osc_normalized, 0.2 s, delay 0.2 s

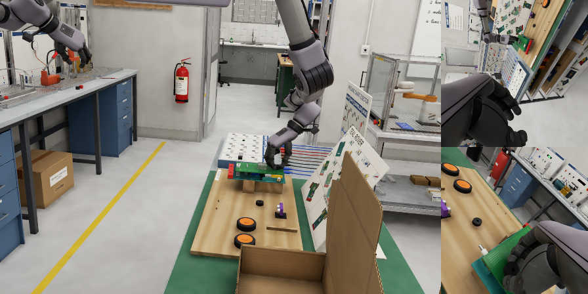R 278 -391 108, -1 -1 -100, -12 99 0, 17, tips 14 30 124, 22 63 125, 5 62 125, -12 42 57, -27 39 52. L 399 310 431, 64 0 -76, 14 98 11, 24, tips 15 -27 124, 22 -66 125, 5 -67 125, -11 -40 66, -27 -38 59. Base. Camera -978 39 597, 94 -16 -31, -15 -99 6

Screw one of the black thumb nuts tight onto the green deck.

[-0.001, 0.003, 0.000, 0.003, -0.001, -0.529, 0.95, 0.000, 0.000, 0.000, 0.000, 0.000, 0.000, 0.000, 0.000, 0.000, 0.000, 0.000, 0.000, 0.000, 0.000, 0.000, 0.000, 0.000, 0.000, 0.000, 0.000, 0.000, 0.48, 0.000, 0.000, 0.000, 0.000, 0.000, 0.000, 0.000, 0.000, 0.000, 0.000, 0.000, 0.000, 0.000, 0.000, 0.000, 0.000, 0.000, 0.000]
